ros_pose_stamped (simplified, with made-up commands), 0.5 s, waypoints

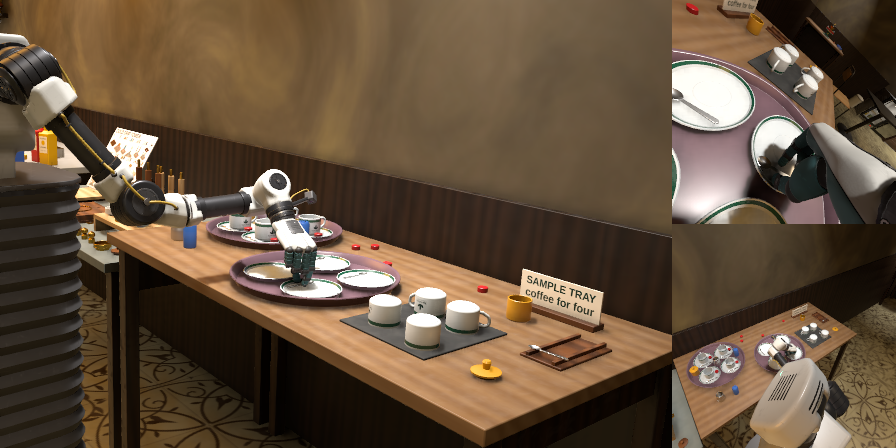R 498 -482 827, 0 0 -100, -9 -100 0, 4, tips 15 33 125, 16 60 126, 6 44 67, -10 42 59, -21 40 54. Base. Camera -592 -1679 1320, 69 69 -22, 71 -70 5
pose: {position: {x: 0.4978, y: -0.4825, z: 0.8270}, orientation: {x: 0.999, y: -0.044, z: 0.000, w: 0.002}}
gripper: {position: 0.0035}
thumb: {thumb_x: 0.0152, thumb_y: 0.0334, thumb_z: 0.1246}
index: {index_x: 0.0156, index_y: 0.0600, index_z: 0.1255}
middle: {middle_x: 0.0063, middle_y: 0.0439, middle_z: 0.0667}
ring: {ring_x: -0.0097, ring_y: 0.0418, ring_z: 0.0589}
little: {little_x: -0.0214, little_y: 0.0403, little_z: 0.0536}
base: {forward: 0.0000, left: 0.0000, turn_left: 0.000}

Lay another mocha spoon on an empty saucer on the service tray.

pose: {position: {x: 0.4980, y: -0.4829, z: 0.8619}, orientation: {x: 0.999, y: -0.048, z: -0.001, w: 0.001}}
gripper: {position: 0.0073}
thumb: {thumb_x: 0.0151, thumb_y: 0.0320, thumb_z: 0.1245}
index: {index_x: 0.0151, index_y: 0.0618, index_z: 0.1255}
middle: {middle_x: 0.0064, middle_y: 0.0442, middle_z: 0.0726}
ring: {ring_x: -0.0096, ring_y: 0.0402, ring_z: 0.0658}
little: {little_x: -0.0216, little_y: 0.0402, little_z: 0.0585}
base: {forward: 0.0000, left: 0.0005, turn_left: 0.000}
